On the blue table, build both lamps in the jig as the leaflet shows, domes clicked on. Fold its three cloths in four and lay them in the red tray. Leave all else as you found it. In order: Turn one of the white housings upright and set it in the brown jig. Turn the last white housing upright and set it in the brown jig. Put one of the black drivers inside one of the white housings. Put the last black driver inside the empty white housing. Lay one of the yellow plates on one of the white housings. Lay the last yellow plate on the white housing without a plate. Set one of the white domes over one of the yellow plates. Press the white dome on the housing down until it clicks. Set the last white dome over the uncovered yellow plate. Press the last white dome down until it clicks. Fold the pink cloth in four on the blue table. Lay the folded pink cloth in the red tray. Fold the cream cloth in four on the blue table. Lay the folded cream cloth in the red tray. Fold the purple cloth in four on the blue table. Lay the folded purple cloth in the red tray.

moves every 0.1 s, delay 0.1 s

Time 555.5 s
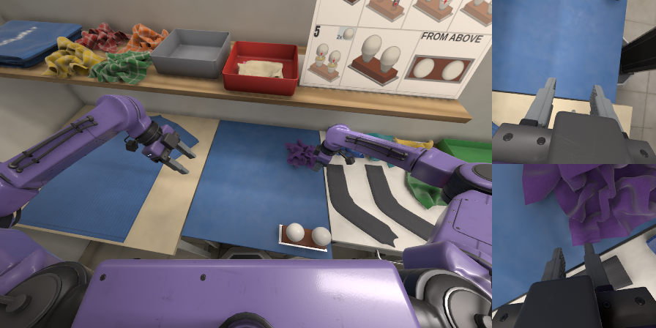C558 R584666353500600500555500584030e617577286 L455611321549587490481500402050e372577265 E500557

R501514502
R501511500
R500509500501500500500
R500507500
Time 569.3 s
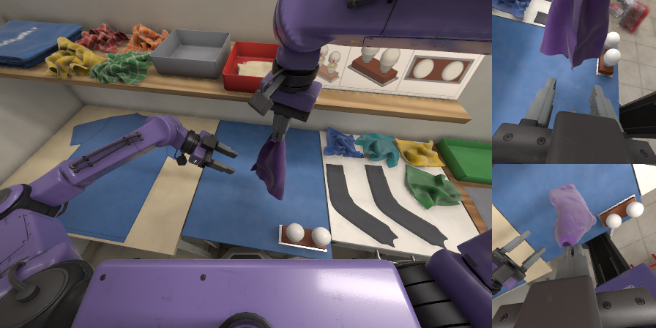C558 R519572316500600500588500452002e589510269 L491610321581558491489499401050e380587277 E500557

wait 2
L503502499500499499494
L506504499500499498500e501507499
L511507499500499496494e504511501
L515508499500499495500e505513502
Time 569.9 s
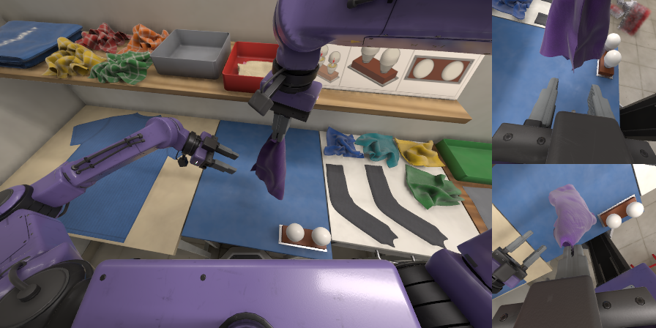C558 R519572316500600500588500452002e589510269 L493611321583556491490500401039e380589277 E500557

L517509499500498494497
L518510499499498494495
L518510499499498494500
L518510499499498495500
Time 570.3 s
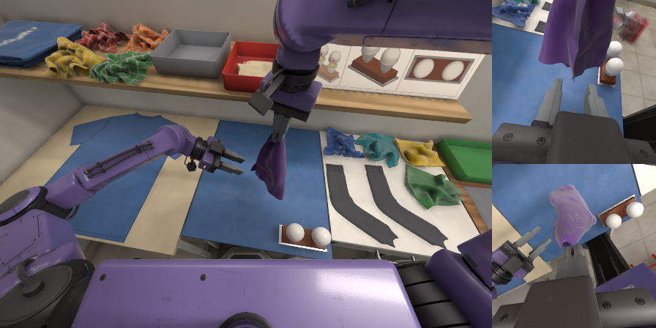C558 R519571316500600500588500452002e588510269 L499614321587550493492499400034e382593278 E500557

L518510499500499497500
L517509498
L515508498
L511506499
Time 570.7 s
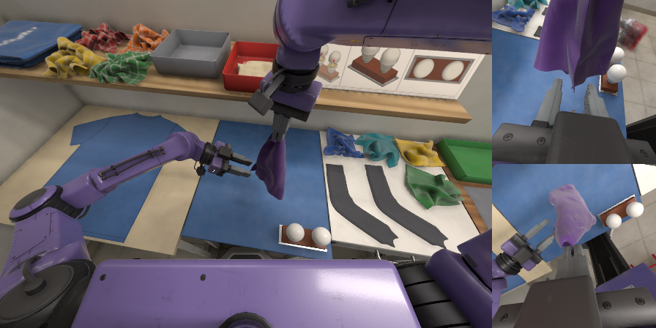C558 R519571316500600500588500452002e588510269 L505617320588547493492499400034e385596280 E500557

hold
L502501500
hold
hold
L501500499500500500494
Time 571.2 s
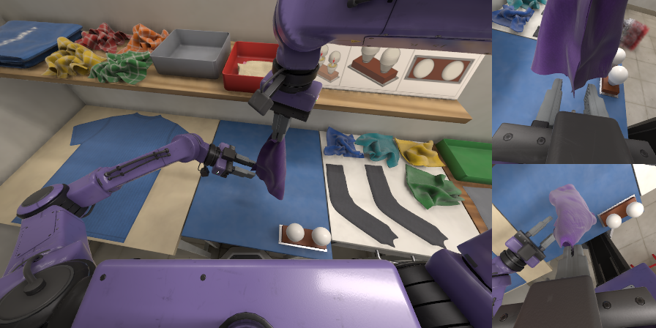C558 R519571316500600500588500452002e589510269 L507618320588547493493500400034e387596281 E500557

hold
L502501499500500500494
hold
L502501500500500500494
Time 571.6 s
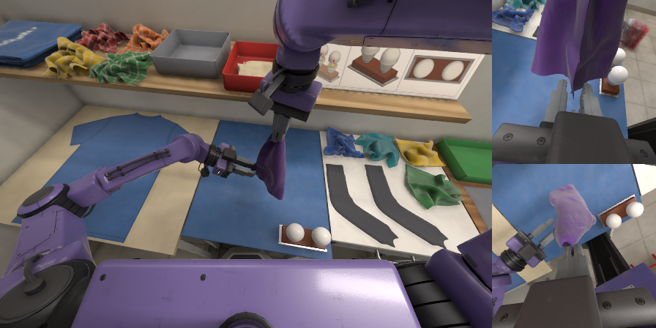C558 R519571316500600500588500452002e588510269 L507619320588547493493500400022e387597281 E500557

hold
L501501500500500500495
hold
L500500499500500500497
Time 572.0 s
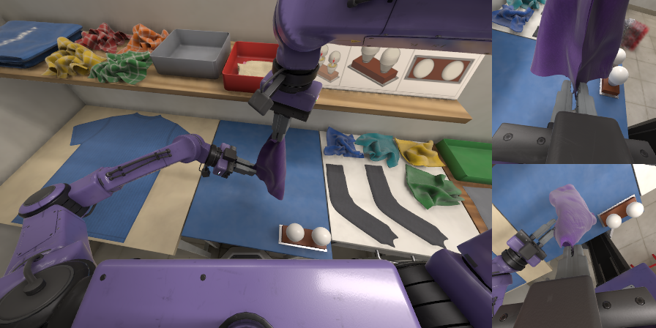C558 R519571316500600500588500452002e588510269 L508619320588547493493500400011e387597281 E500557

hold
L500500500500500500497
hold
hold
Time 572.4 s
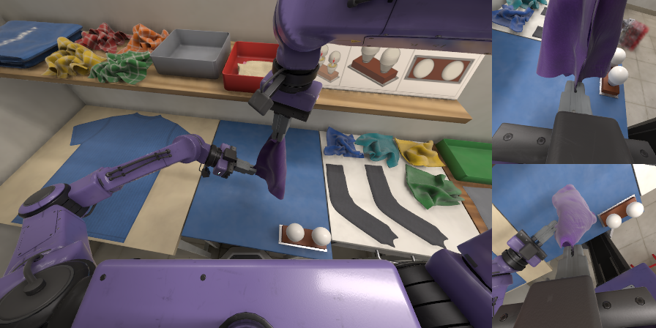C558 R519571316500600500588500452002e588510269 L508619320588547493493500400002e387597281 E500557

hold
hold
L500499499500500500504
hold
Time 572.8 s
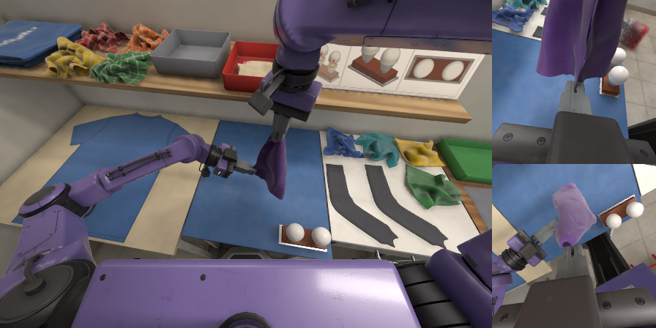C558 R519571316500600500588500452002e588510269 L508619320588547493493500400002e387597281 E500557

hold
L500500500
hold
hold
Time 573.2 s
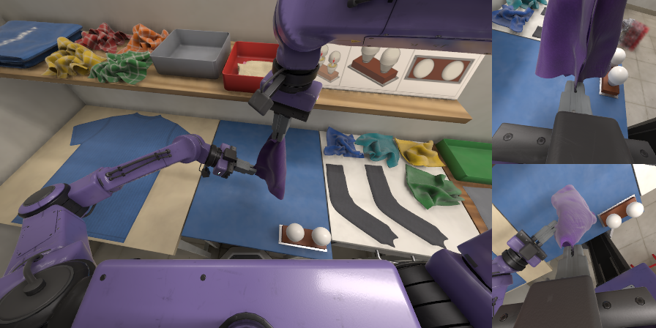C558 R519571316500600500588500452002e588510269 L508619320588547493493500400002e387597281 E500557

hold
hold
hold
hold
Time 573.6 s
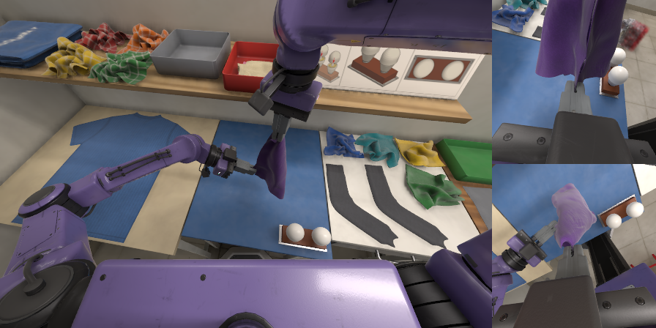C558 R519571316500600500588500452002e588510269 L508619320588547493493500400002e387597281 E500557

hold
R500501499500498500500 L497499500500500501500e499501498
R499502499500495500500 L494499500500500503500e498498498
R499505498500490500500 L488497499501500506500e495494497
R498506497500486500500 L484497498501501508500e493488498
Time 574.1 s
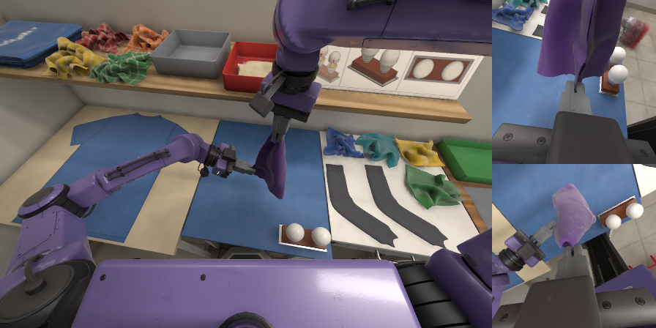C558 R519572315500600500590500456002e589511270 L506619320586550493493500400002e386596281 E500557

R498509496500483500500 L479495498501501510500
R497509495500480500500 L477494498501502511500
R497510495500479500500 L474494498501502512500
R497510494500478500500e506510511 L474494497501502513500
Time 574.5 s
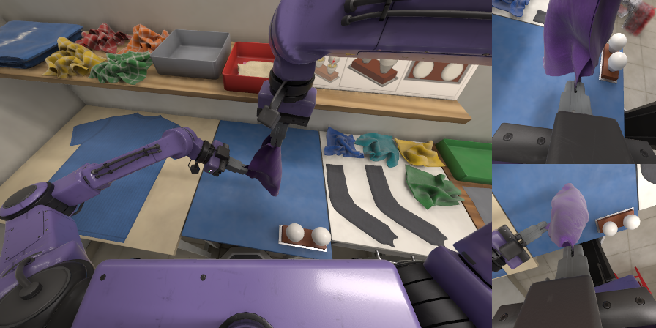C558 R518576314501600500598499478002e590513272 L498617319579561493491500400002e383590280 E500557

R497510495500479500500e506511512 L475494497501502513500
R497511495500479500500 L476494497501502513500
R497511495500479500500 L478495496501502512500
R497512494500478500500 L478495495501502512500
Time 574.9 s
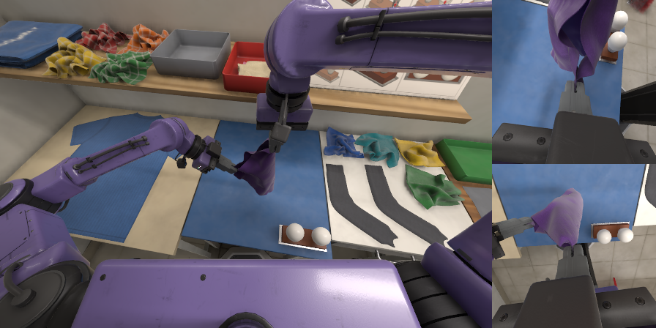C558 R517579312501600500600499504002e592517276 L489615318569572492489500401002e380584278 E500557

R497513492499478500500 L479495494502502512500
R496514492500478500500 L480494494502502513500
R496514492500479500497e504512512 L481495494502501513500e498490500
R497515492500479500500 L481495494501501513500e500491501
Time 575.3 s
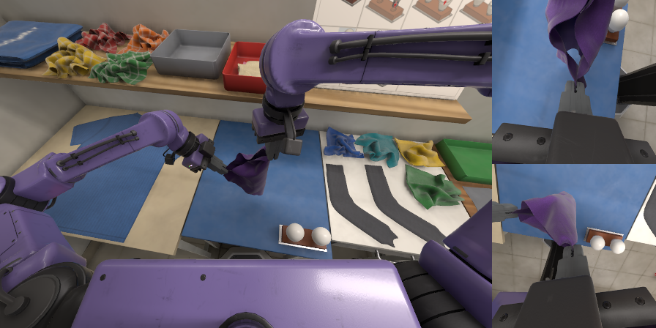C558 R516584309501600500595499530002e593520280 L482613316557582493487500401002e379579278 E500557

R497515491499478500500 L481495494501502512500
R497515491499478500506 L480494494501502512500
R497515491500478500500 L481494494502502512500
R497514491500479501500 L481494494502502513500
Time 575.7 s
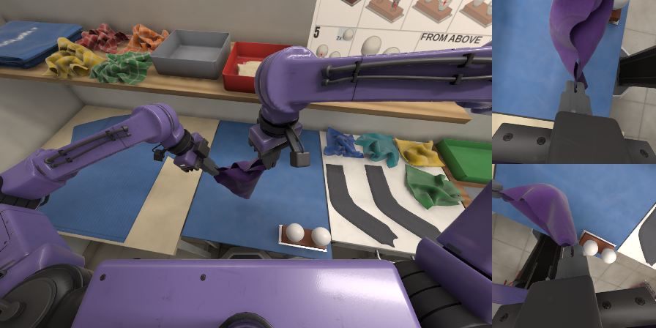C558 R515590306501600500584499555002e594524283 L475611314544589494485500401002e378576277 E500557

R496514491500479501500 L483495493502502513500
R496515491500479500500e501514512 L485495492502501513500
R496515490500478500500 L486495492502501512500
R496515489500478500500 L487495492502501512500
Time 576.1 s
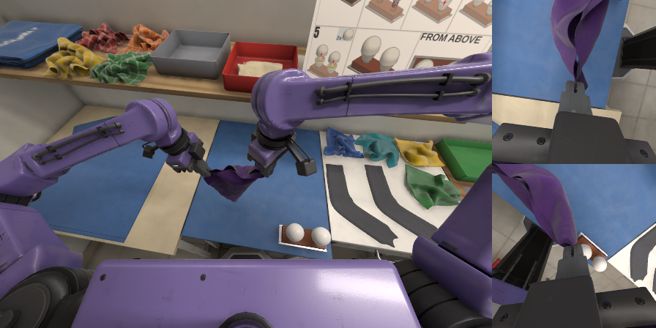C558 R513594304501600500569500572002e595527286 L470610312532595495484500401002e378573278 E500557

R496514489500478500500 L487495491502501512500
R496515489500478500500 L488495490502501513500
R496515489500479500500 L487494491502502513500
R496515489500479500500e498514511 L488495491501502512500
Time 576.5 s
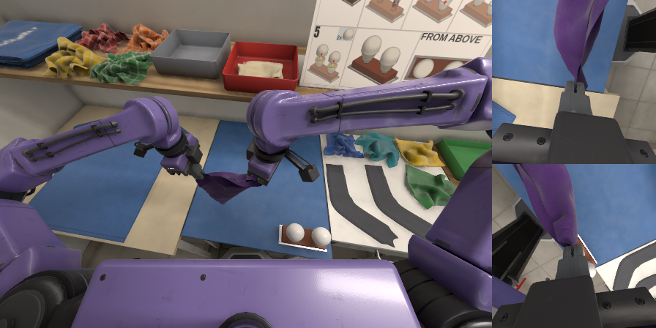C558 R512600299501600500544500590002e594532291 L465607308515599498482500402002e379567279 E500557

R496514490500481500500 L488495492501501511500
R497512492500482500500 L490496493502501510500
R498509493500486500500 L492496495502501508500
R498506495499490500500 L494497496501501506500
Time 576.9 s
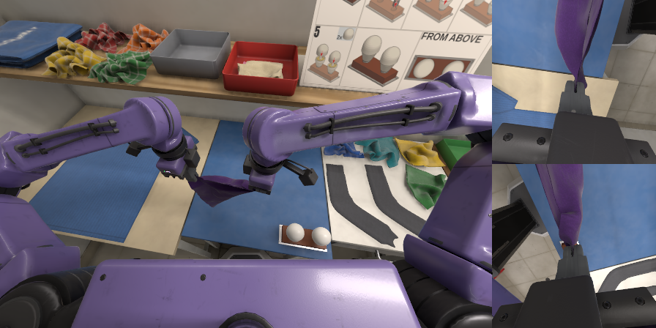C558 R511604296501600500526500597002e593535293 L461606306504600499481500402002e380564280 E500557

R499504497
R499502499500498500500 L498500498500500502500
hold
L500500500
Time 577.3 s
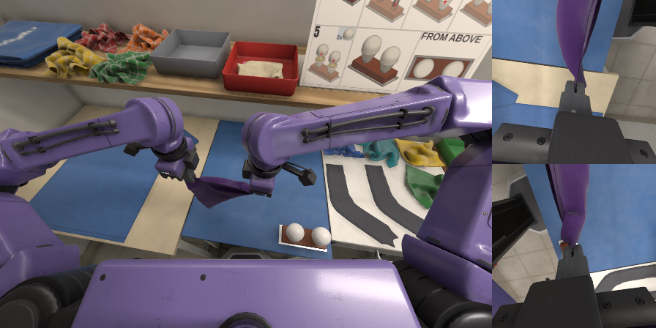C558 R510605295501600500519500598002e593536294 L460605305500600500481500402002e381562280 E500557

hold
hold
hold
hold
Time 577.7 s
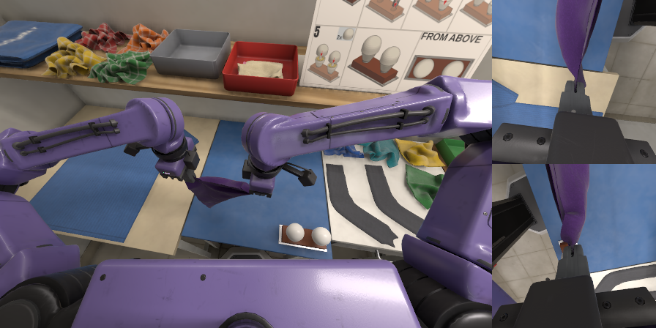C558 R510605295501600500519500598002e593536294 L460605305500600500481500402002e381562281 E500557

L499500500500500500508
L498500500
L496500500
L495500500e497505497
L494500501
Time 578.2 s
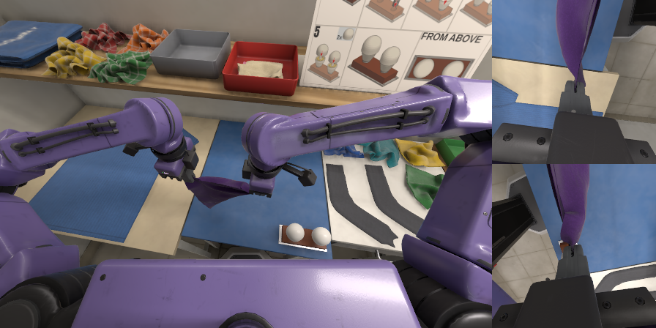C558 R510605295500600500519500598002e593536294 L459605305500600500481500402002e380563280 E500557

L494500501
L494500501
L494500501
R502500499
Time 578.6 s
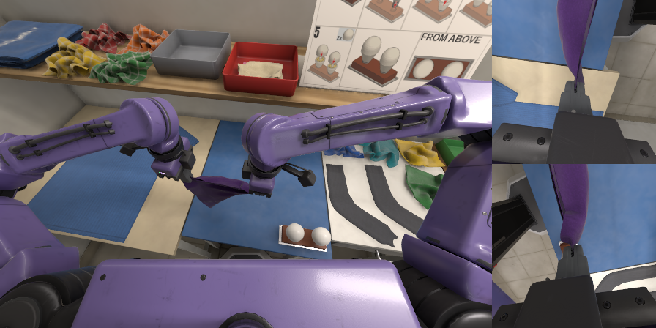C558 R510605295500600500519500598002e593537294 L458606305500600500481500402002e379564279 E500557

hold
hold
hold
hold
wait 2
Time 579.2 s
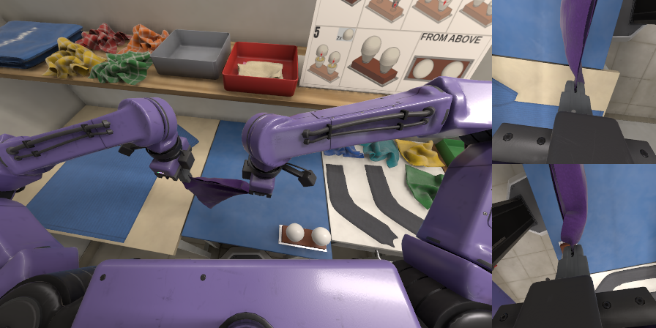C558 R510605295500600500519500598002e593537294 L457606305500600500481500402002e379564278 E500557

L498500501500500501509
hold
hold
hold
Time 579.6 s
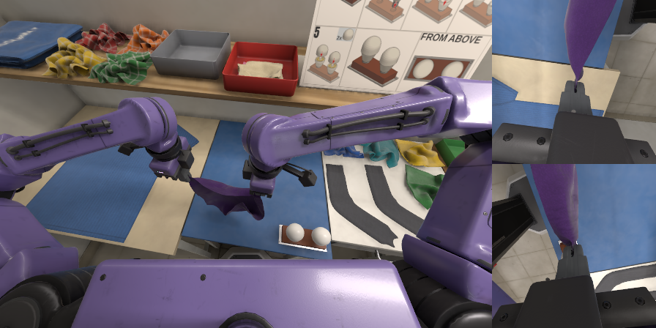C558 R511606295501600500519500598002e593536294 L457606306500600500481500402002e379564278 E500557

hold
hold
hold
hold
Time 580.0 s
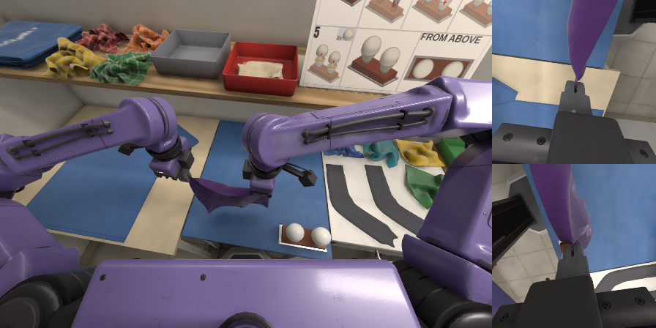C558 R511606295501600500519500598002e593536294 L457606306500600500481500402002e379564278 E500557

hold
hold
hold
hold
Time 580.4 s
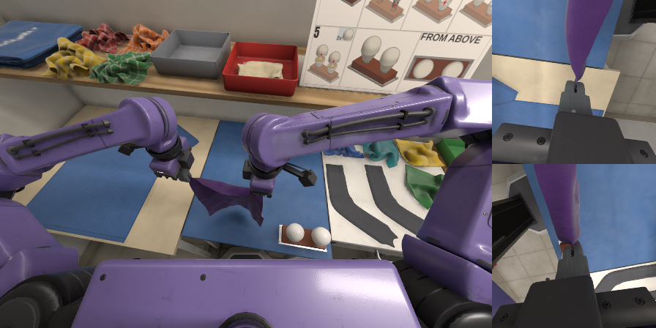C558 R511606295501600500519500598002e593536294 L457606306500600500481500402002e379564278 E500557

hold
hold
hold
hold
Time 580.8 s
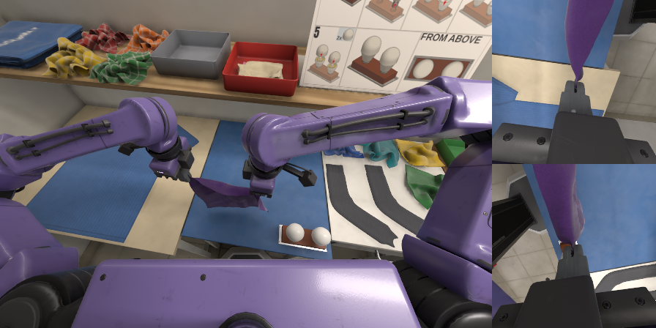C558 R511606295501600500519500598002e593536294 L457606306500600500481500402002e379564278 E500557

hold
hold
hold
hold
